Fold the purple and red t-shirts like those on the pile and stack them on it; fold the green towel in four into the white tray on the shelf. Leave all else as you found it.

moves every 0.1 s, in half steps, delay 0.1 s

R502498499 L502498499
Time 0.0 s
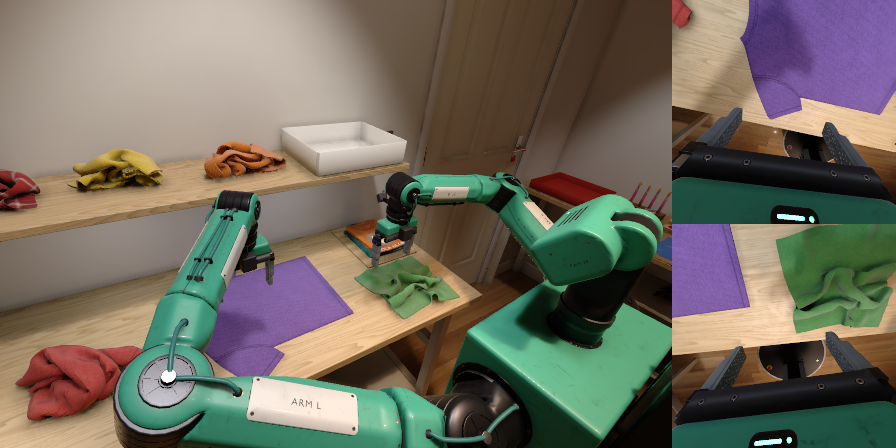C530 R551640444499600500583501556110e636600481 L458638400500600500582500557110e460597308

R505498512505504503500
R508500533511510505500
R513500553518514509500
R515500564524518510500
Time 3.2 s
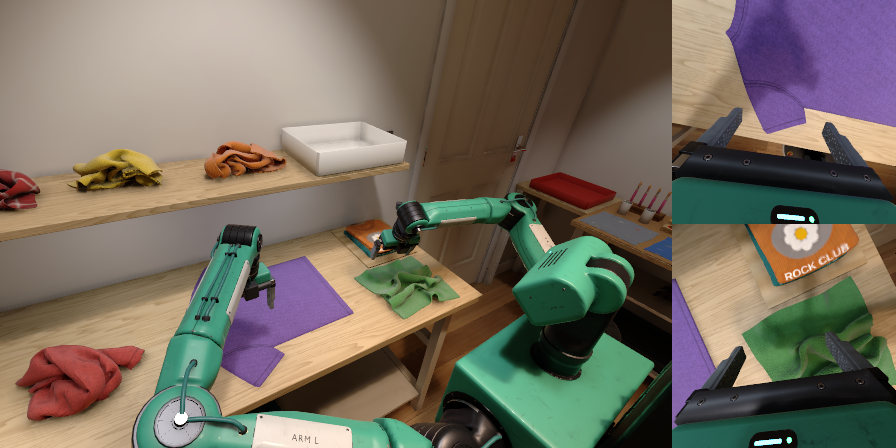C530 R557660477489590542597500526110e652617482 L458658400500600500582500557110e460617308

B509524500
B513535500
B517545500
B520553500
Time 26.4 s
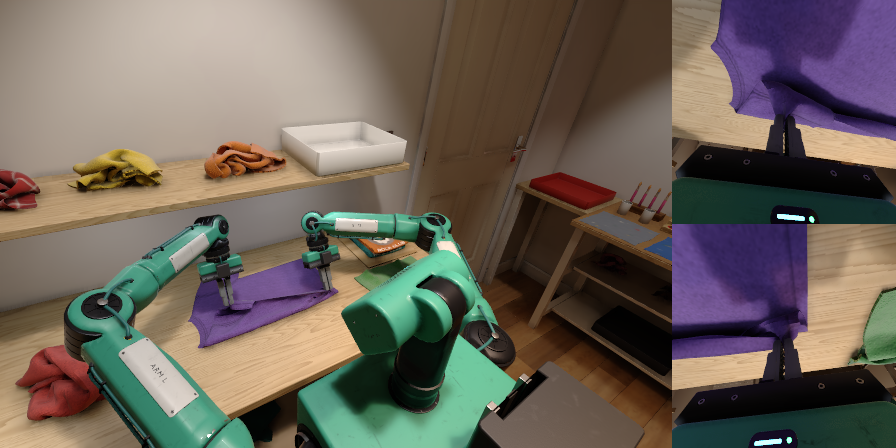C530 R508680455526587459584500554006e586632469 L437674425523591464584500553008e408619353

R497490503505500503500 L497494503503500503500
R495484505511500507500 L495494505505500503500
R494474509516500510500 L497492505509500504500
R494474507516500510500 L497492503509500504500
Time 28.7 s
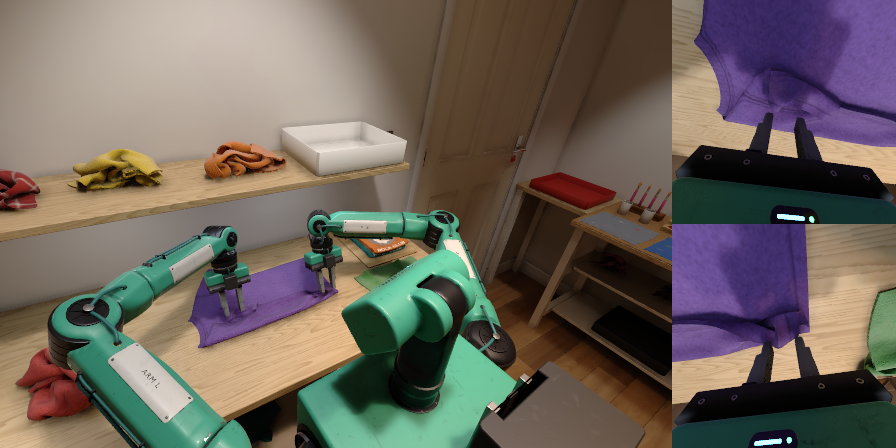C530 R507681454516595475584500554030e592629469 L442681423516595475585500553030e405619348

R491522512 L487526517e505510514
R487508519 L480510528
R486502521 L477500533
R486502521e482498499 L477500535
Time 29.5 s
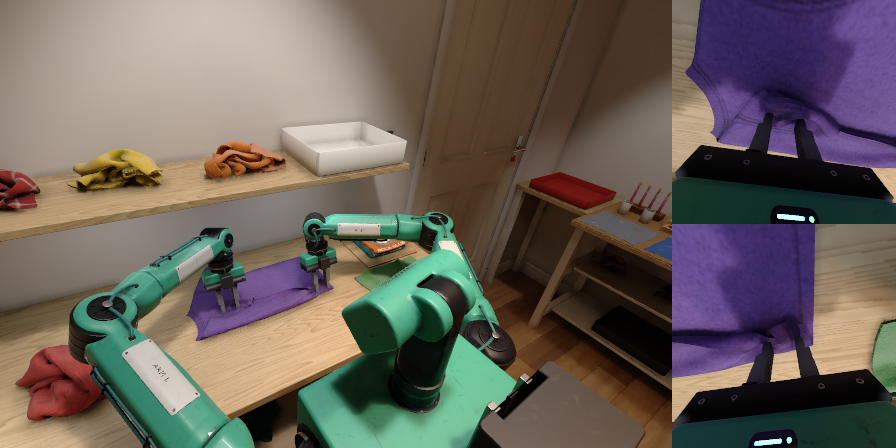C530 R502686461514597478584500554030e588631469 L434687434514597478585499553030e408623355

R484500523505500503500 L476498537505500503500
R483498525507500504500 L477496535507500504500e518502525
R483490527511500507500 L477490533511500507500
R483478525514500510500 L480478530514500510500
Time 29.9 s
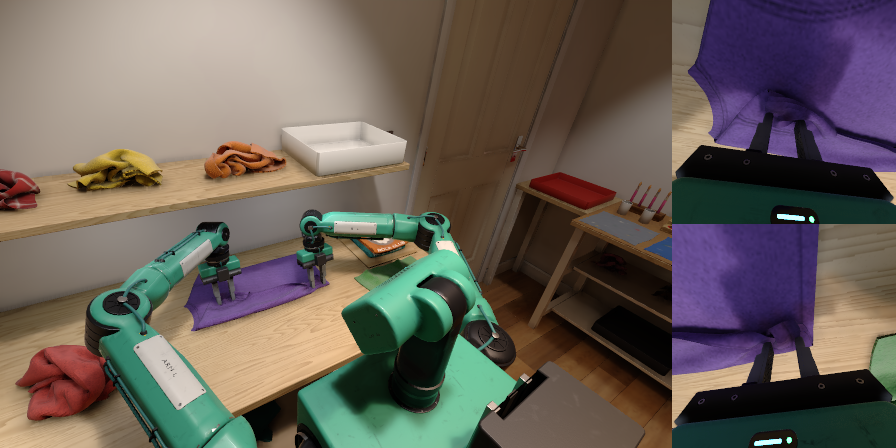C530 R499686467512598482584500554030e585631469 L429687442512597481585499553030e412624360

R485472519514500510500 L484474521514500510500
R490472514511500507500 L491472512513500507500
R494482507 L495482503
L500492500
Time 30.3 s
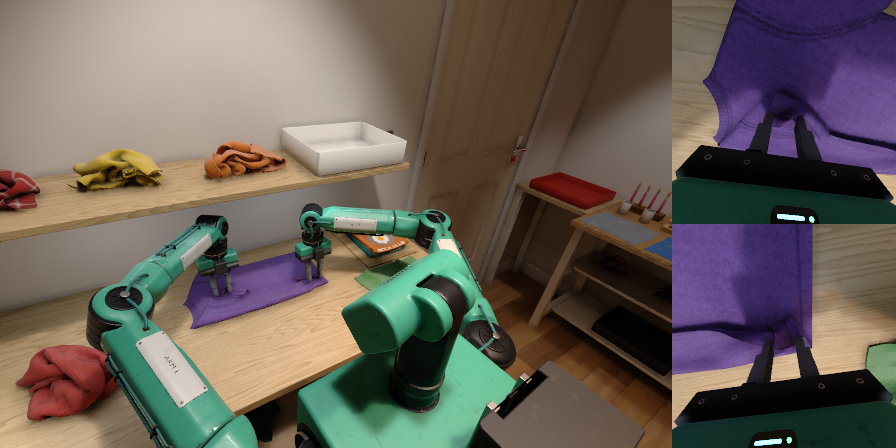C530 R496682471506599490584500554030e585628468 L425682447506599490585500553030e412621360

R500498498
hold
hold
hold
hold
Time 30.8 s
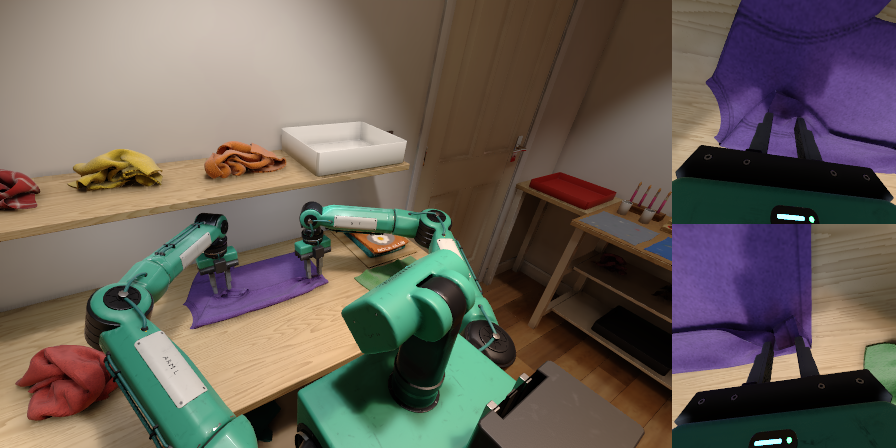C530 R496681472506599491584500554030e585628468 L425681447506599491585500553030e412621360

R499498498502500500500 L501498496
R490498491504500501500 L504498484501500502500
R479498484505500503500 L507498471505500503500
R469498478507500504500 L508500459507500504500
R464500472507500504500e470492496 L509500455509500504500e476486457
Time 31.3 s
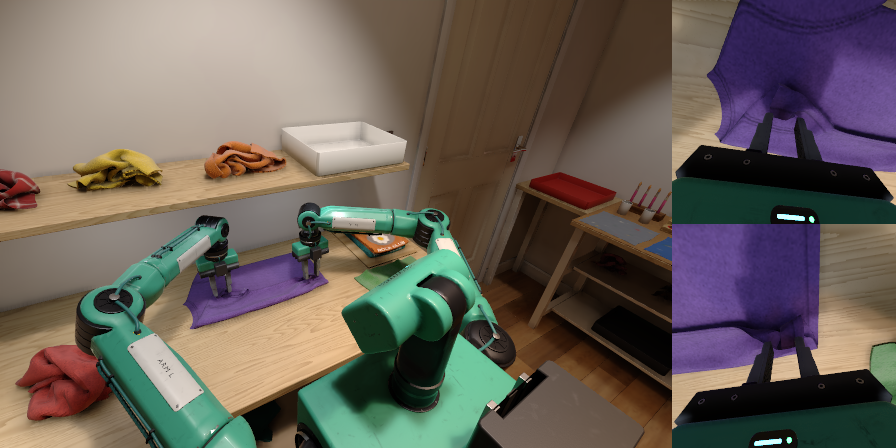C530 R493681470504600493585500553030e584628468 L426682443504600493585500553030e410620357

R462502470509500506500 L513502456509500504500
R464504470509500506500 L515504456509498506500
R468512473507500504500 L516512463
R472522472 L514520470502500500500
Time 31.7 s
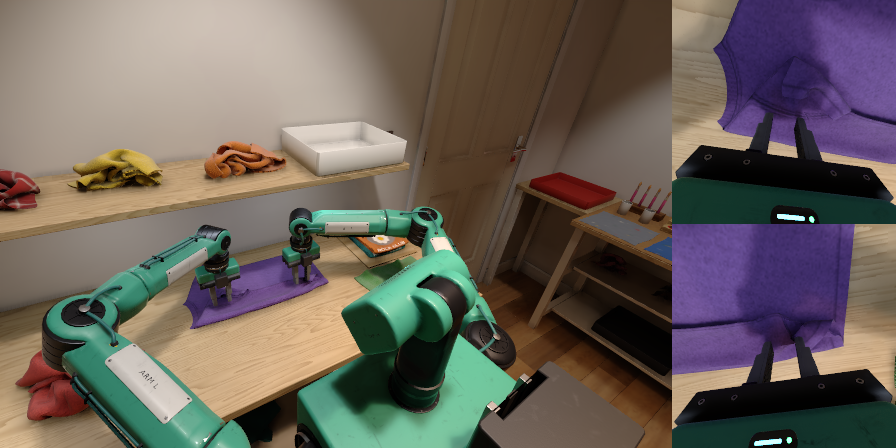C530 R485682464501600499585500553030e578626467 L429683435500600500584500554030e405617347

R481528477 L510526478
R488526481 L508526484
R501516482 L510514484
R509504480 L513504481
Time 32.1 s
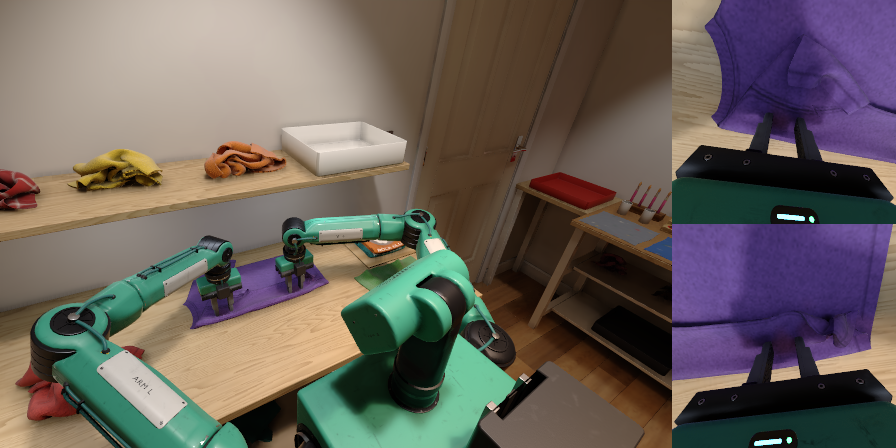C530 R481687460501600500584499553030e574628467 L431688431500600500584500554030e402619343

R520500470 L520498470e497490487
R527500459 L525500459
R531500452 L529498452
R534500447e520492501 L532498446
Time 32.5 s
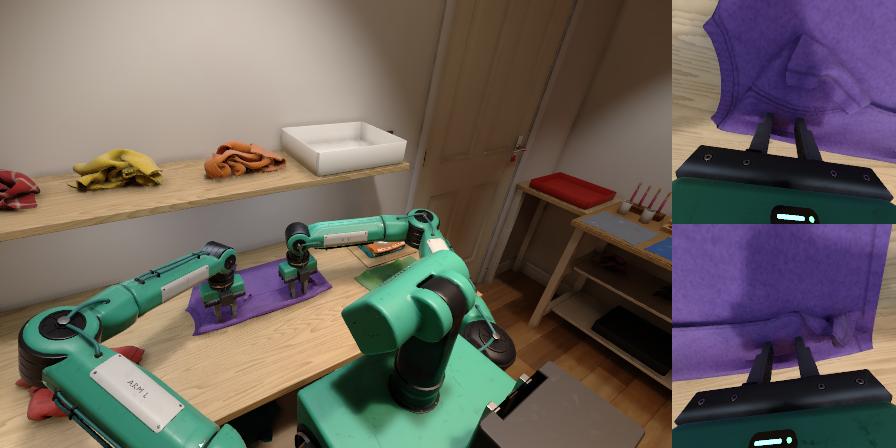C530 R485687453500600500585499553030e576628467 L435688424500600500584500554030e401617340

R537500443 L535498443
R538500440 L536500441
R538500441 L538500441
R538500441 L536498441e494488474
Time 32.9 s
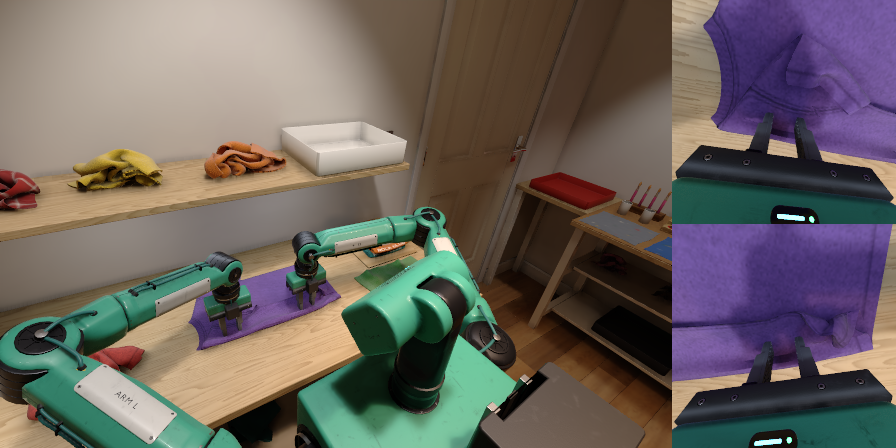C530 R492687441500600501585500553030e580626467 L442688412500600501584499554030e399616333

R538500441 L535498443e496488476
R537498443 L535500445
R534500449 L532500448
R531500452 L529498452
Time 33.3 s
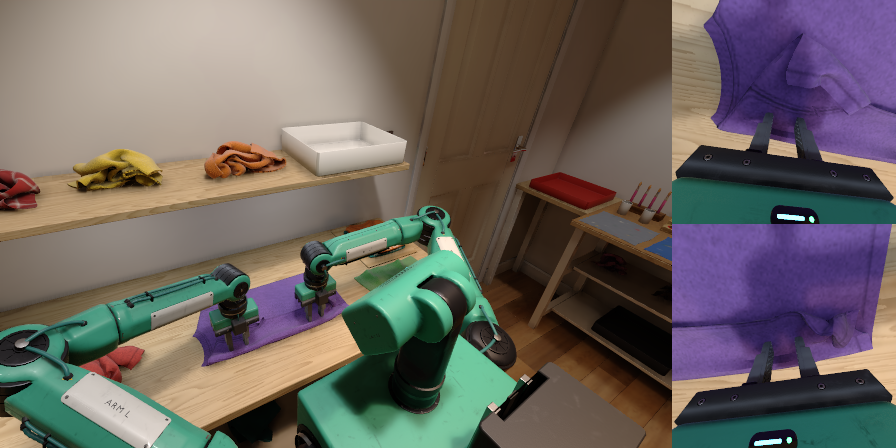C530 R499687430500600501585499553030e583625467 L450688401500600501584499554030e398614327

R527500457 L527500457
R524500463e502492499 L524500463
R518500470 L518498470
R514498477 L514498477
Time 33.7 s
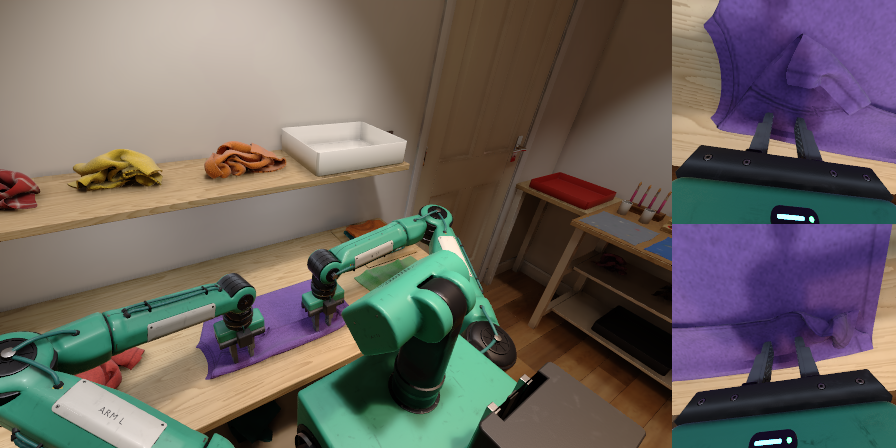C530 R505687422500600500585500553030e585624467 L455688393500600501584499554030e397614323

R509500488 L508500485
L503500495
R502500499
hold
R500496498500502500500 L502496500500502502500
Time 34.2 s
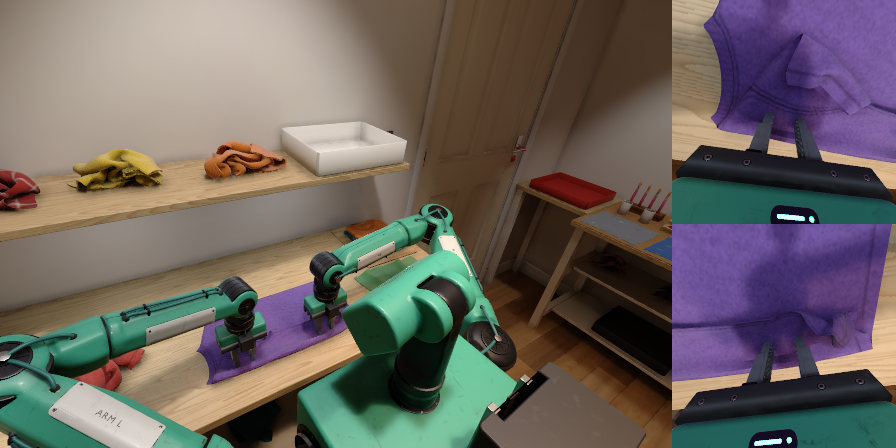C530 R506687419500600500585500553030e585623467 L456688390501600501584499553030e396614322

R500480502500510500500 L500478502500510502500
R499460506500520500500 L499458504500520500500e505482495
R499452512500528500500 L496448507500528500500
R498456516500532500500 L493452513500532500500
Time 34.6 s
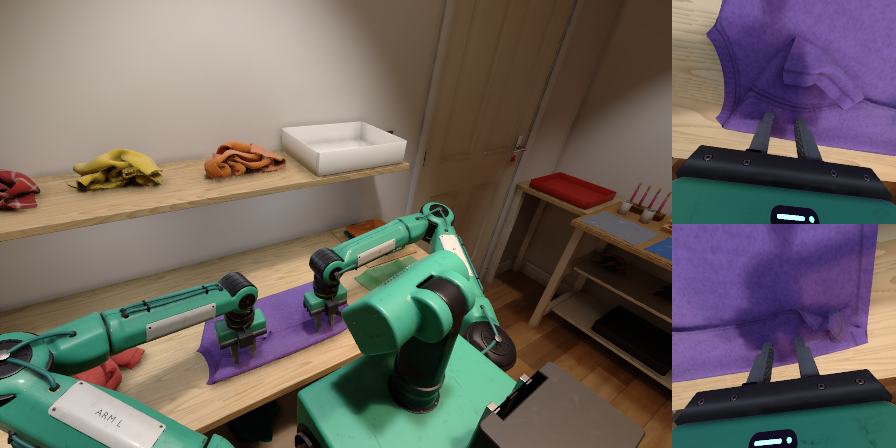C530 R506684420501600500588499547030e585621467 L456684391500600500588500547030e397612321

R497472522500534500500 L489470520500534500500
R497484526502536500500 L485484527500536500500
R498492532502536500500 L481492534500536500500
R498494539500534500500 L479494542500534500500
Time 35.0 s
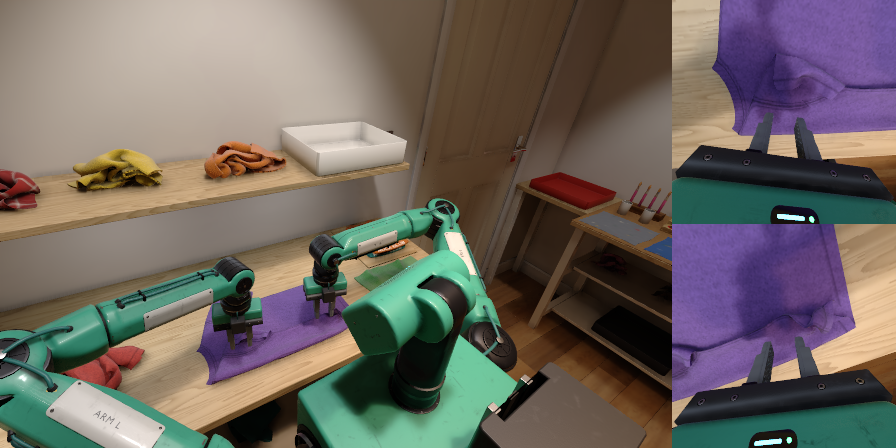C530 R505677424501600500597499524030e588618466 L453677395500600500597500524030e397611322

R497494543500534500500e516496500 L475494549500534500500e505506528
R499494545502534500500 L474494555502534500500e507506531
R498494547502536500500 L473494557502536500500e508508535
R498496547500536500500 L471496557502536500500e509512537
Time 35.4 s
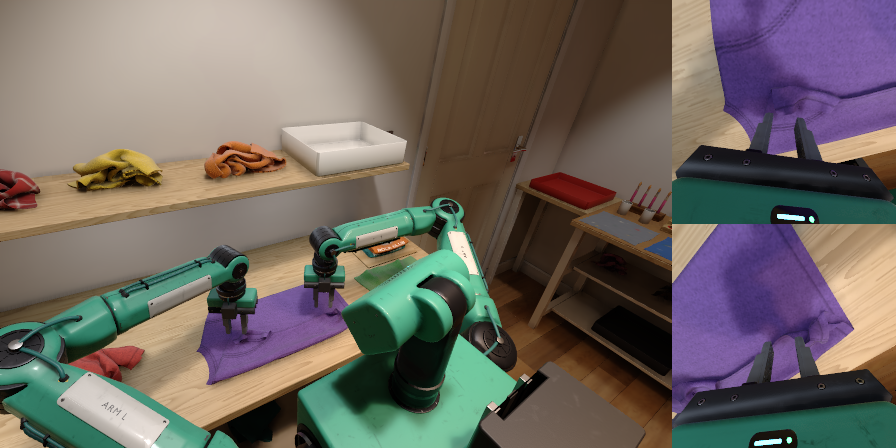C530 R504676433501600500600499499030e591617466 L448676405500600500600500499030e398613327

R498496549500534500500 L471498559500534500500
R498498547502534500500 L471498559502534500500
R497498545502534500500 L474498555502534500500
R497498543502536500500 L474498553502536500500
